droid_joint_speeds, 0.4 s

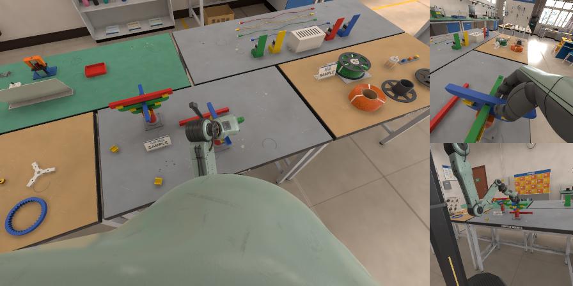R joints -19 2 126 -33 -95 76, 566 63 194, 38 21 -90, 49 -87 0, 12, tips 19 38 148, 31 69 150, 8 70 149, -14 52 67. Torso joints 726. Base. Head 10 60. Camera 96 12 870, 49 9 -87, 17 -98 0

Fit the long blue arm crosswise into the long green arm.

[-0.03, -0.05, -0.03, -0.03, 0.07, 0.14, 1.00, 0.000, 0.000, 0.000, 0.000, 0.000, 0.000, 0.000, 0.000, 0.000, 0.000, 0.000, 0.000, 0.000, 0.000, 0.000, 0.000, 0.00, 0.00]
